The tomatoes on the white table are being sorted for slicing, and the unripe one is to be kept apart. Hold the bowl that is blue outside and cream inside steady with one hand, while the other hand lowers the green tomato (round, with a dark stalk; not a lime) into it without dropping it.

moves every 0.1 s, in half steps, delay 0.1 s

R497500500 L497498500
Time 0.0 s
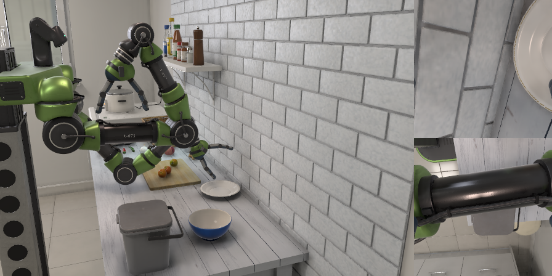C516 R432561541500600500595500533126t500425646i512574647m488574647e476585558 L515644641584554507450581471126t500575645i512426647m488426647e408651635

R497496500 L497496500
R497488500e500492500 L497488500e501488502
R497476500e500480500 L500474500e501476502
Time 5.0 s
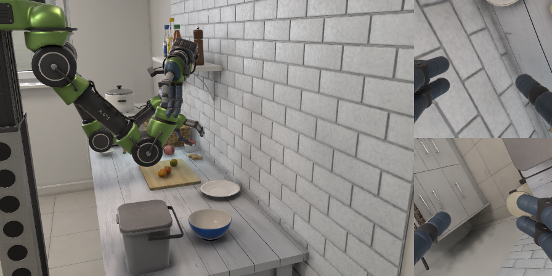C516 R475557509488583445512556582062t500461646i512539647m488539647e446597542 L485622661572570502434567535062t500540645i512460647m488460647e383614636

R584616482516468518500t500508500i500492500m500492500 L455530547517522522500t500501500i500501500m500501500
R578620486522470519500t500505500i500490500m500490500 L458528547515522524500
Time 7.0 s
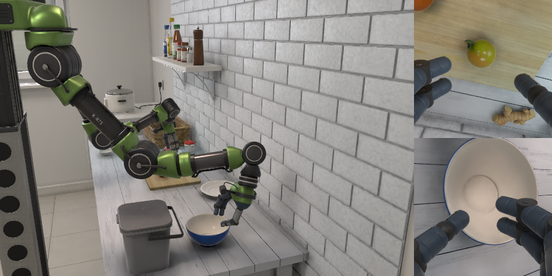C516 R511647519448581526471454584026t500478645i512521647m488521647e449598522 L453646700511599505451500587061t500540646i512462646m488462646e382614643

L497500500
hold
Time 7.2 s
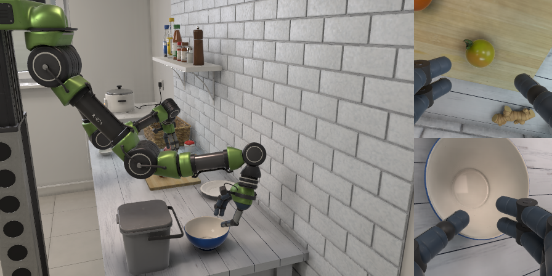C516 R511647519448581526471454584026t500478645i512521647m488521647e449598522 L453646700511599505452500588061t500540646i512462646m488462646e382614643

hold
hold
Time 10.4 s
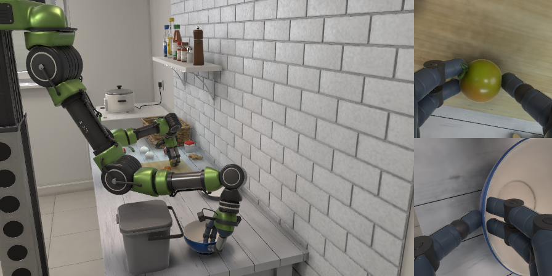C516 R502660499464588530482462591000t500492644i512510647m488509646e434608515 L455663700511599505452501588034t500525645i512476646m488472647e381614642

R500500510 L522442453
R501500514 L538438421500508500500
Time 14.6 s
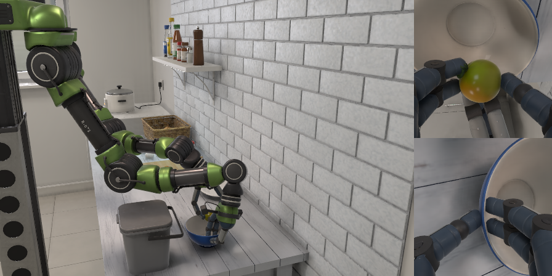C516 R504660509464588530482462591000t500492644i512509647m488509647e434607519 L502648528514592464598492517033t500525645i512476647m488472647e405596593

L493550498
L496556498
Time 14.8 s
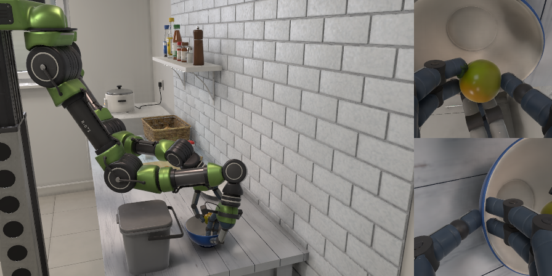C516 R504660509464588530482462591000t500492644i512509647m488509647e434607519 L502652528514592464598492517033t500525645i512476647m488472647e405596593

L497556500
L496550501
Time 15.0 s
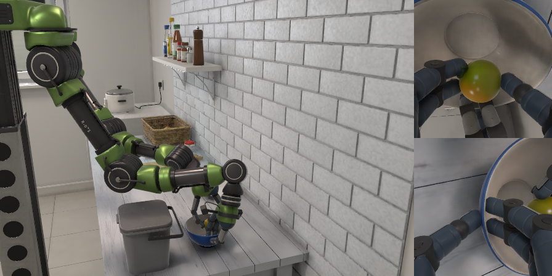C516 R504660509464588530482462591000t500492644i512509647m488509647e434607519 L501657527514592464598492517033t500525645i512476647m488472647e405595593

L496538501
L496530501
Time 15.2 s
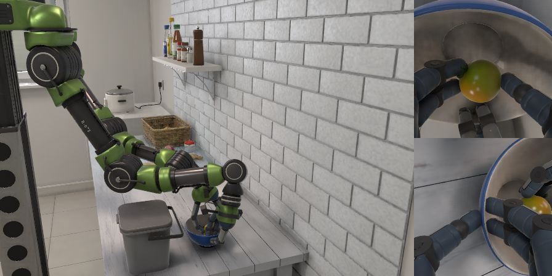C516 R504660509464588530482462591000t500492644i512509647m488509647e434607519 L501663527514592464598492517033t500525645i512476647m488472647e406594592

L498522501
L498516501
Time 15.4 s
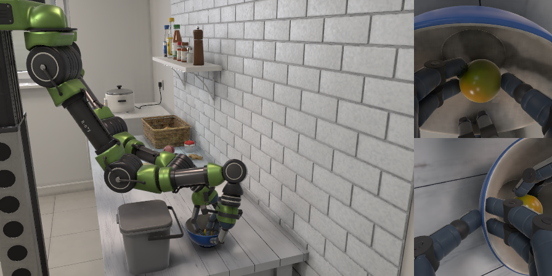C516 R504660509464588530482462591000t500492644i512509647m488509647e434607519 L501665527514592464598492517033t500525645i512476647m488472647e406594592

hold
hold
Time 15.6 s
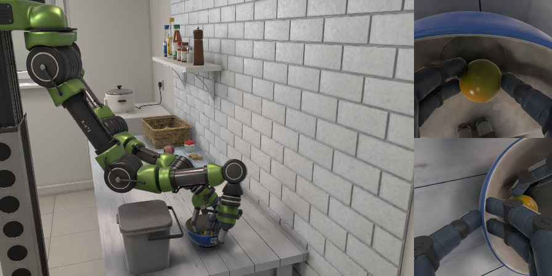C516 R504660509464588530482462591000t500492644i512509647m488509647e434607519 L501666527514592464598492517033t500525645i512476647m488472647e407593591

hold
Lt500492498
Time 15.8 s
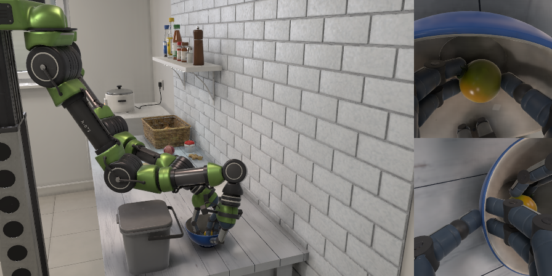C516 R504660509464588530482462591000t500492644i512509647m488509647e434607519 L501666527514592464598492517033t500525645i512476647m488472647e407593591

Lt500496499i500502499m500505499
Lt500503500i500496500m500499500
Lt500508500i500492500m500496500
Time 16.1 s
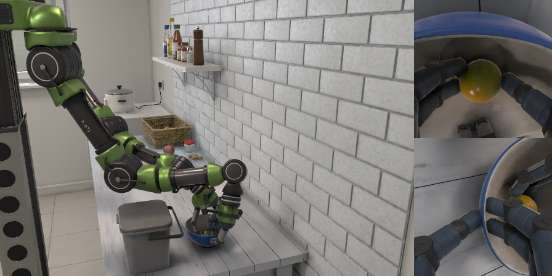C516 R504660509464588530482462591000t500492644i512509647m488509647e434607519 L501666527514592464598492517034t500525645i512475646m488472647e407593591

Lt500508500i500492500m500495500
Lt500507500
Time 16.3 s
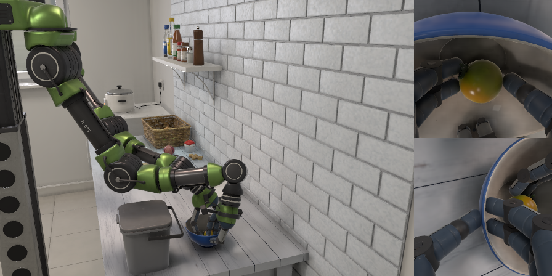C516 R504660509464588530482462591000t500492644i512509647m488509647e434607519 L501666527514592464598492517041t500529645i512471647m488470647e407593591

Lt500503500m500498500
Li500499500
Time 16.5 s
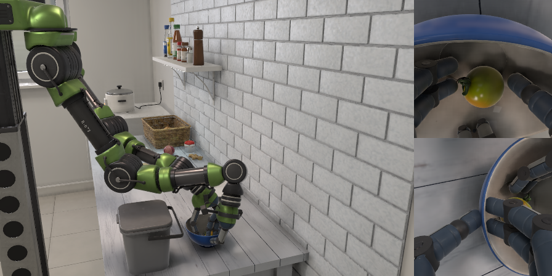C516 R504660509464588530482462591000t500492644i512509647m488509647e434607519 L501667527514592464598492517048t500533645i512468647m488468647e407593591

L498496501
L498486501
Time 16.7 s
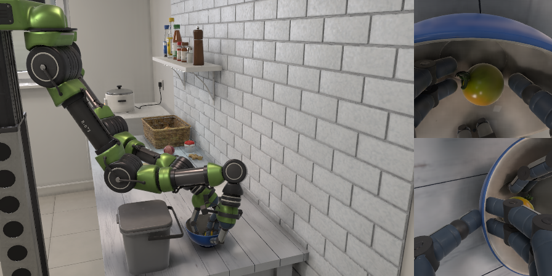C516 R504660509464588530482462591000t500492644i512509647m488509647e434607519 L501666527514592464598492517049t500534645i512467647m488467647e407593591

L498470501
L497450502
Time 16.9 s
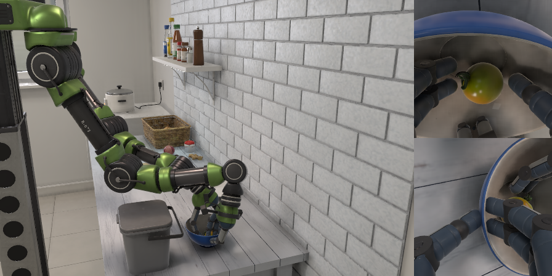C516 R504660509464588530482462591000t500492644i512509647m488509647e434607519 L501665527514592464598492517049t500534645i512467647m488467647e407593591

Rt500504498i500496498m500494497 L495430504
Rt500501499i500499499m500498499 L493408508
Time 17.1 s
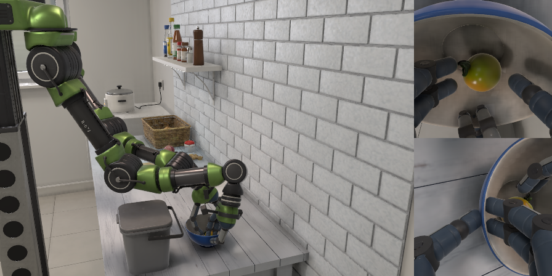C516 R504660509464588530482462591000t500492644i512509647m488509647e434607519 L501661527514592464598492517049t500534645i512467647m488467647e406594592

Rt500499500i500501500m500501500 L490394513t500504500i500496500m500496500
Rt500498500i500502500m500502500 L479390529
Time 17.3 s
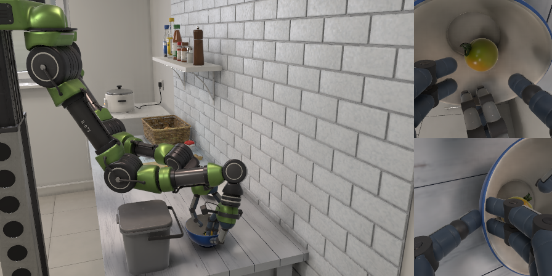C516 R504660510464588530482462591001t500492644i512510647m488509647e434607519 L501652528514592464598492517049t500534645i512467647m488467647e404596593

Rt500496501i500503500m500503500 L469398541t500504500i500496500m500496500
Rt500495501i500504500m500504500 L461422555t500506500i500493500m500493500
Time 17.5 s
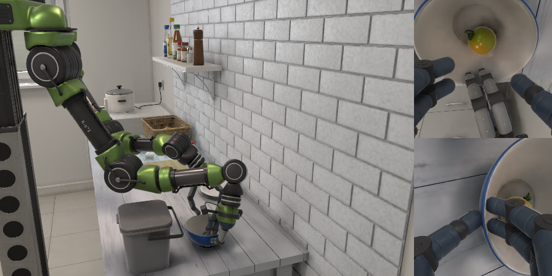C516 R504660510464588530482462591003t500491644i512511647m488511647e434607519 L499642530514592464598491518055t500537645i512464647m488465647e402598595

R498496501t500485501i500511500m500511500 L456446558t500504500i500496500m500496500
R502486499t500484501 L460470556t500509500i500491500m500491500
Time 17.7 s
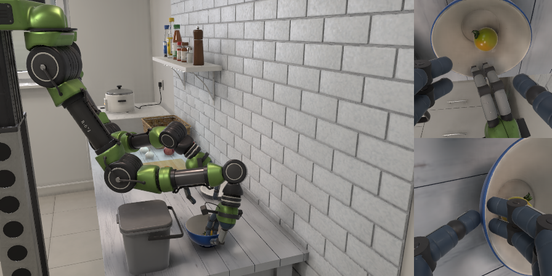C516 R504660510464588530482462590008t500488645i512513647m488513647e434607519 L496636535515592464598491518060t500539645i512462647m488462647e399601598

R504470495t500494501i500503500m500503500 L467484545
R506450488t500493500i500507500m500507500 L479492529
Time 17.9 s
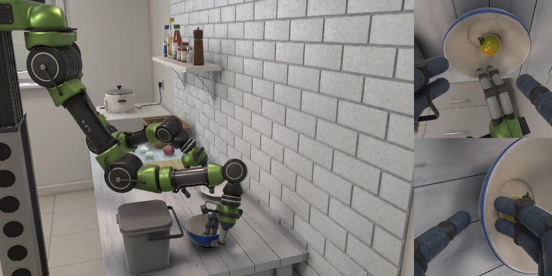C516 R504659509464588530482462590026t500477645i512520647m488520647e435607519 L492633540514592464598491517068t500543645i512458647m488458647e396604601

R507434480499500498500t500497500i500505500 L490496513
R497424462498500487500t500490500i500512500m500512500
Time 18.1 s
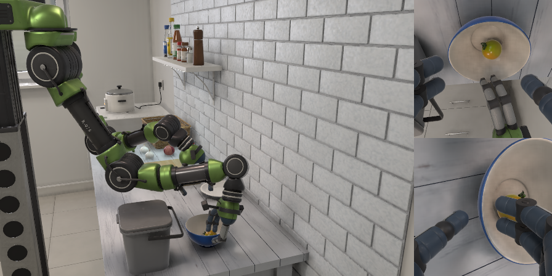C516 R505653508464588530482462591031t500475645i512523647m488523647e436606518 L490633542514592464598492517075t500547645i512454647m488455647e394606603

R480424447497500477500
R463436438497500472500
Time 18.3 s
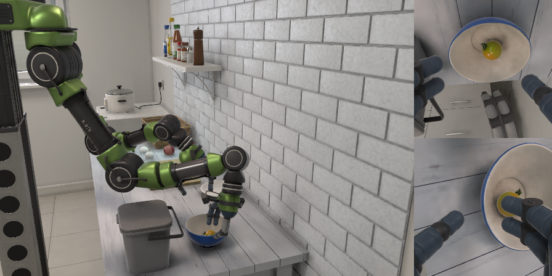C516 R505647504468590529480463591040t500471646i512528647m488527647e436606517 L490633543514592464598492517075t500547645i512454647m488454647e394606603

R456450438496500475500
R459464446497500482500
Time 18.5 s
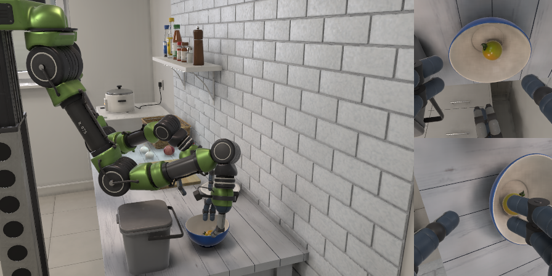C516 R502642499476593529477466591047t500468646i512532647m488531647e431609516 L490633542514592464598492517075t500547645i512454647m488454647e394606603

R467476457
R479486473500500497500
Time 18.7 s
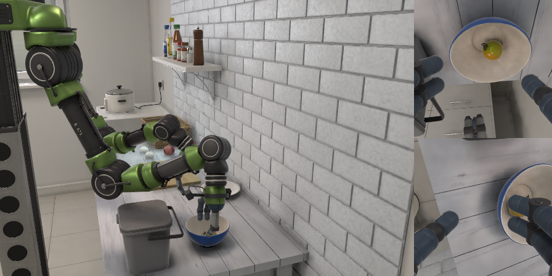C516 R498639494481594528475468591048t500467646i512532647m488532647e427611515 L490633543514592464598492517075t500547645i512454647m488454647e394606603

hold
hold
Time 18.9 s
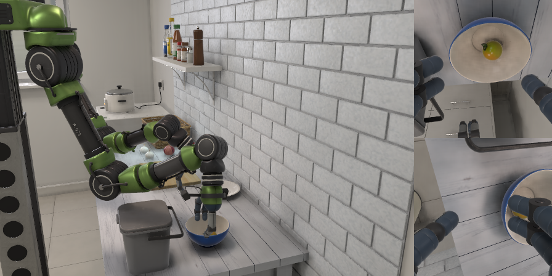C516 R497638491482594528475468591048t500467646i512532647m488532647e425611514 L490633543514592464598492517075t500547645i512454647m488454647e394606603

hold
hold
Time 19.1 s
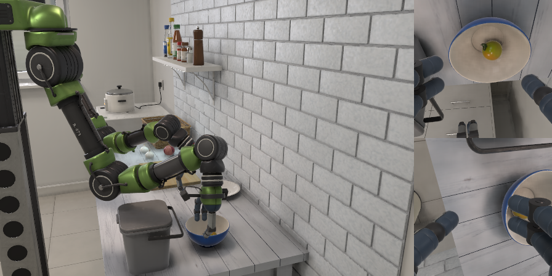C516 R497638491482594528475468591048t500467646i512532647m488532647e425611513 L490633543514592464598492517075t500547645i512454647m488454647e394606603

hold
hold
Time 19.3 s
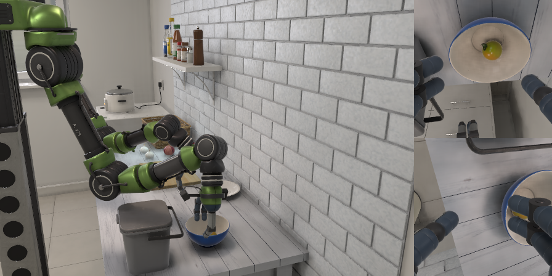C516 R497638491482594528475468591048t500467646i512532647m488532647e425611513 L490633543514592464598492517075t500547645i512454647m488454647e394606603

hold
R497498502 L497498500
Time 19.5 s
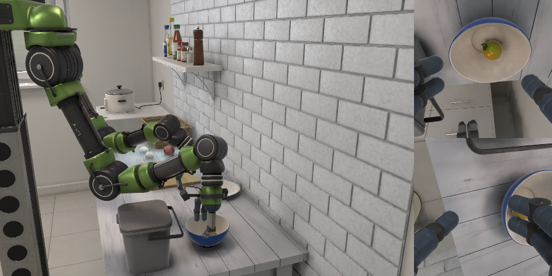C516 R497638491482594528475468591048t500467646i512532647m488532647e425611513 L490633543514592464598492517075t500547645i512454647m488454647e394606603

hold
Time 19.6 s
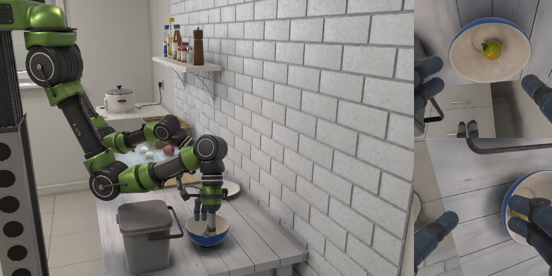C516 R497638491482594528475468591048t500467646i512532647m488532647e425611513 L490633542514592464598492517075t500547645i512454647m488454647e394606603

hold
hold
hold
R498498501
done
